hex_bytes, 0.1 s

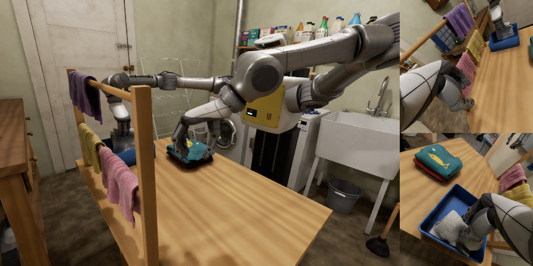R -361 337 889, -12 98 14, 64 18 -74, 8, tips 15 31 135, 27 55 136, 6 56 137, -12 53 132. L -2 209 436, -8 100 2, 98 9 -16, 34, tips 14 -26 134, 25 -76 135, 7 -76 135, -12 -77 131. Base. Camera 1252, 1 34 94, 100 -4 0

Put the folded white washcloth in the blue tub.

7FE8458737E67FD7ECFF5800800800800800800800800800800800800800800800800800800ABB800800800800800800800800800800800800800800800
